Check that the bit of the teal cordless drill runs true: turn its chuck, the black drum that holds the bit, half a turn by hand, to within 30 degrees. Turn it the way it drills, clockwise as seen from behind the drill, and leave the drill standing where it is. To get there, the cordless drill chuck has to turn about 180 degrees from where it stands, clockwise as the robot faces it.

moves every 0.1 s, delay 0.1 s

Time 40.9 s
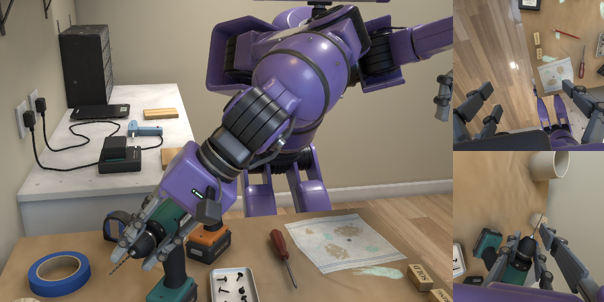C521 R471590385438579499422439508034e553524455 L612557431500600500401500485128e669512490

R499498501494500483500e484480500
R499498501493500483500e483479501
R499498501493500483500e483483500
R499498501494500483500e483490498
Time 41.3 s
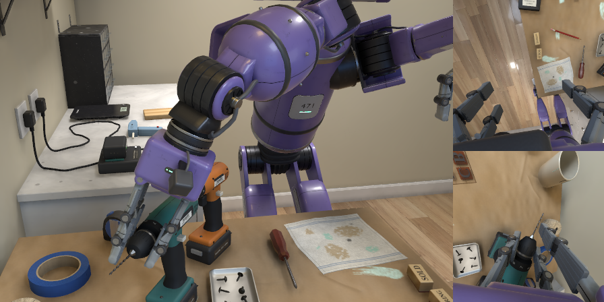C521 R470589385461591489408462514034e547515455 L612556430500600500401500485128e669512490

R498498501494500483500e482493497
R498498501493500483500e481493497
R498498501493500483500e478492497
R498498501493500483500e477495496
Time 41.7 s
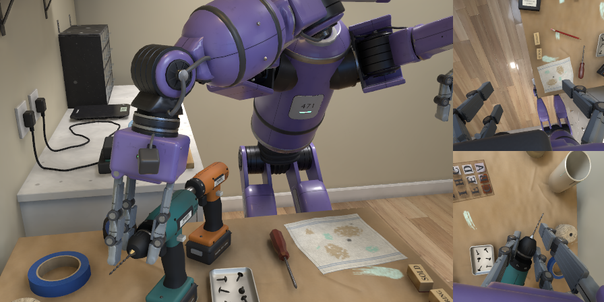C521 R470589385486597479402489517034e539511454 L612556430500600500401500485128e669512490

R498498501493500482500e475495497
R498499501494499482500e474499496
R498499501494499483500
R498499501493500483500e470498497
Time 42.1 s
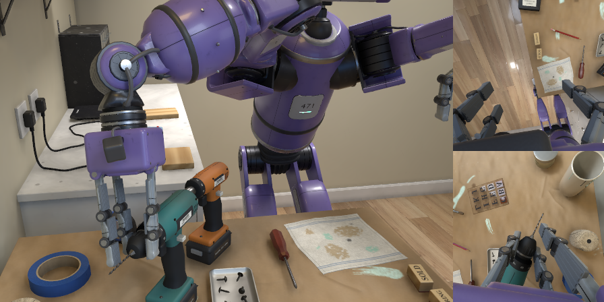C521 R469589385508595469402514517034e528509453 L612556430500600500401500485128e669512490

R498499502493500482500e473504496
R498499502493499482500
R498500501494499483500
R499500501494500482500e468504500
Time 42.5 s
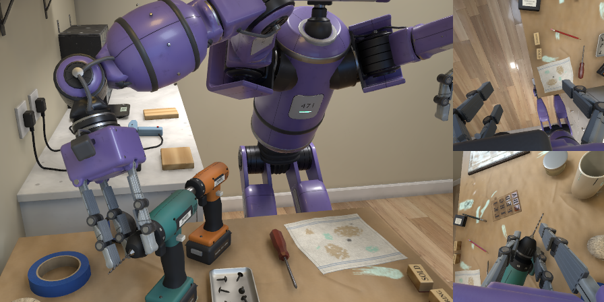C521 R468589386535583457411544512034e516510452 L612556430500600500401500485128e669512490

R499500502493500482500e473514496
R499500502493499483500
R499501501494499483500
R499501501494499482500
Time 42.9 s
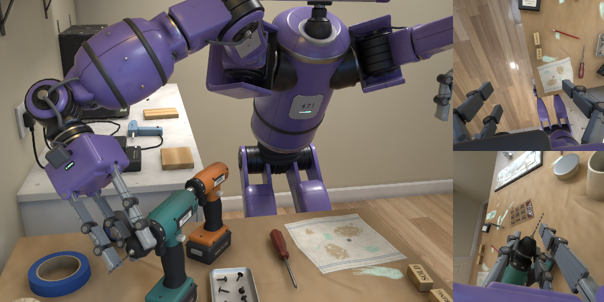C521 R467589386555566448426566506034e503513451 L612556430500600500401500485128e669512490

R498501502493500482500
R499501502493500483500
R499501501494499483500
R499501501495499486500
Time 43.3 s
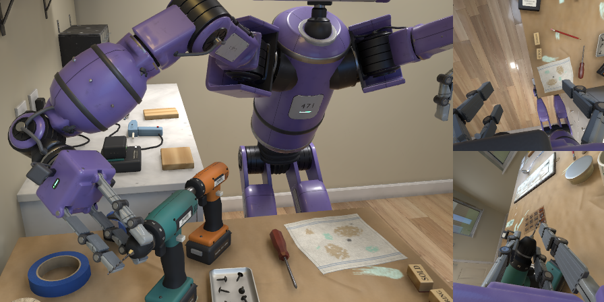C521 R467589386568546443443582499034e489518453 L612556431500600500401500485128e669512490

R499501501496500490500
R500500501498500494500
hold
hold
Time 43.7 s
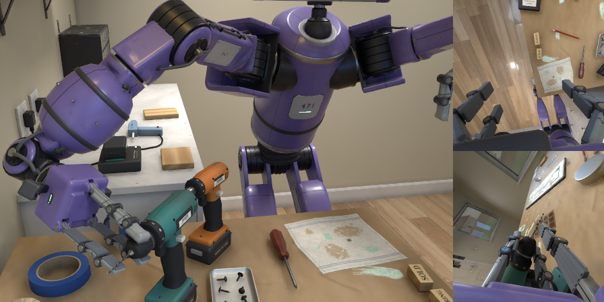C521 R466590386575527440460591491034e481524454 L612556431500600500401500485128e669512490

R501499501500500501520
hold
hold
hold
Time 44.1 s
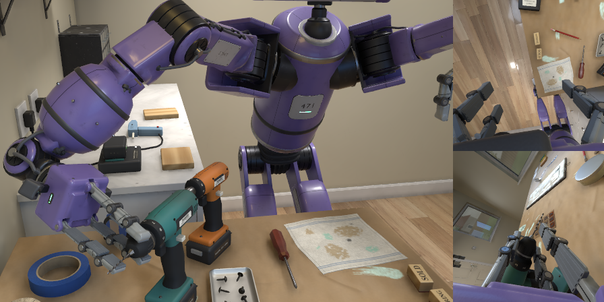C521 R466590386575527440460591491034e481523454 L612556431500600500401500485128e669512490

hold
hold
hold
hold
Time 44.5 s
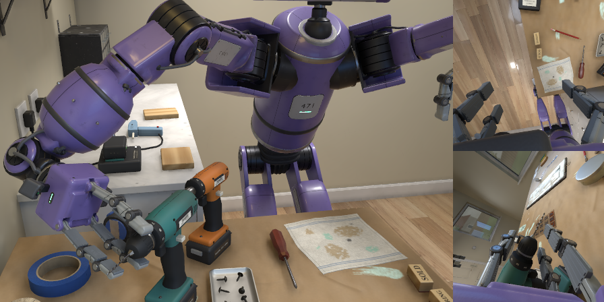C521 R467589386575527440460591491054e481523454 L612556431500600500401500485128e669512490

R499500501500500500512
R496499504501500501500
R491496507502500504515
R485491511503500508500
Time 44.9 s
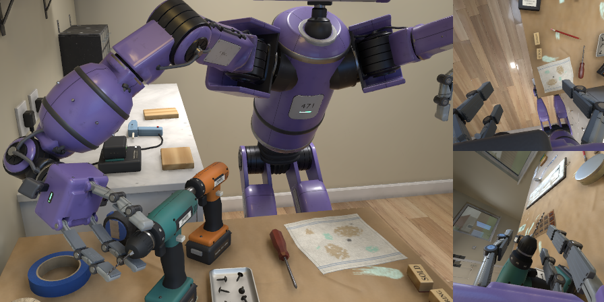C521 R466589387575528440459591492066e481523455 L612556431500600500401500485128e669512490

R481486516505500511500
R479480518506500514500
R479475518506499516500
R482472517507499517500
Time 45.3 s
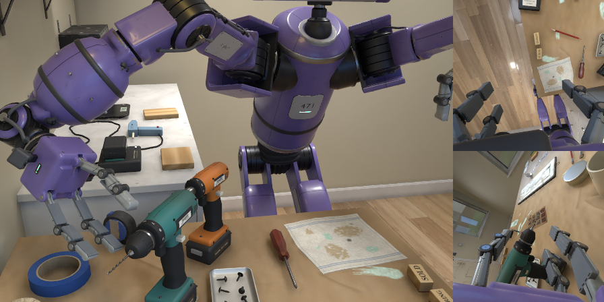C521 R458583394569544443445584498077e484515456 L612556431500600500401500485128e669512490

R487471514507500516500
R492474510505500513500
R496481507504499510500
R498490503
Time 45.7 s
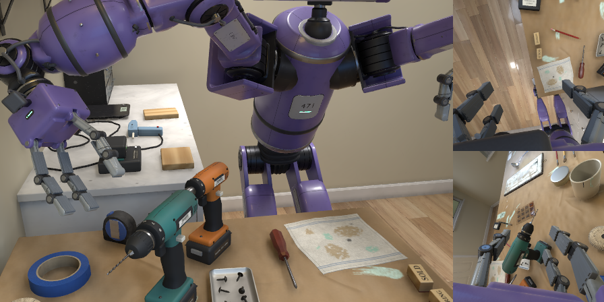C521 R452571400556564448427568506077e493506457 L612556431500600500401500485128e669512490

hold
R499500499500500500500
R500500500
hold
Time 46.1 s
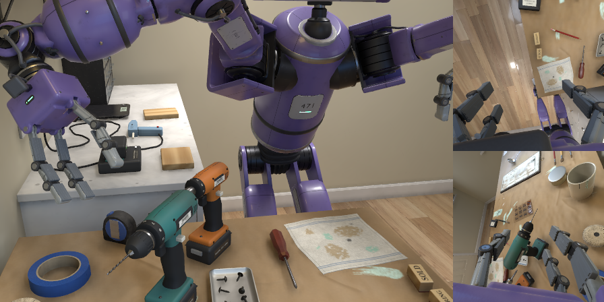C521 R451568401554568450424565507077e495504457 L612556431500600500401500485128e669512490

hold
hold
hold
hold
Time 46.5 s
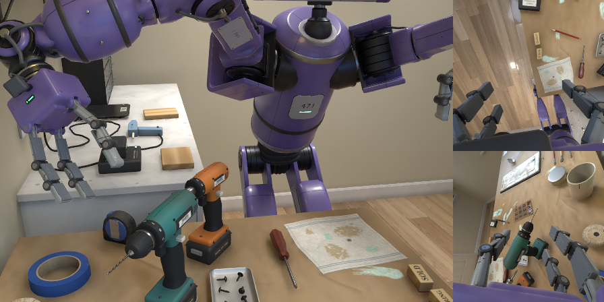C521 R451568401554568450424565507077e495504457 L612556431500600500401500485128e669512490

hold
hold
hold
hold
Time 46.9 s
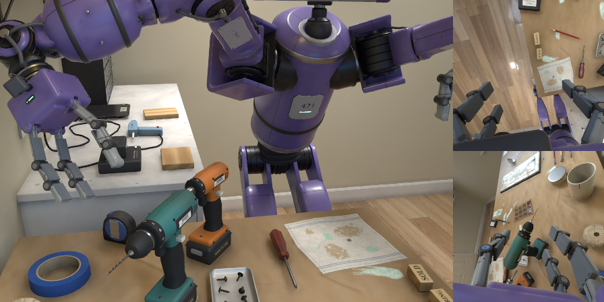C521 R451568401554568450424565507077e495504457 L612556431500600500401500485128e669512490

done
